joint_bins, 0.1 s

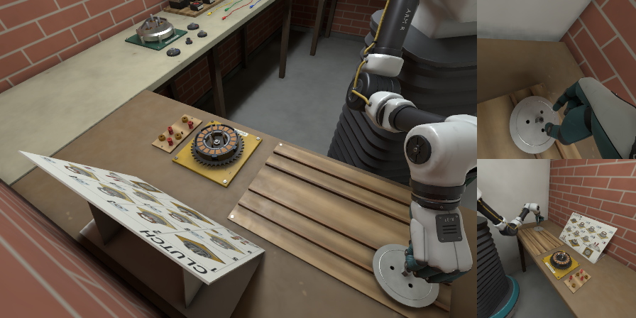R joints 22 15 95 14 -80 3, 549 -324 81, 0 0 -100, 100 -3 0, 13, tips 15 27 125, 15 66 125, 6 43 74, -10 40 66, -21 39 60. Torso joints 424. Base. Camera 667 -636 558, -65 1 -76, 8 100 -6

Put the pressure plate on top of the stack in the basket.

126 127 122 127 136 127 34 128 128 128 128 128 128 128 128 128 128 128 128 128 128 128 128 128 128 128
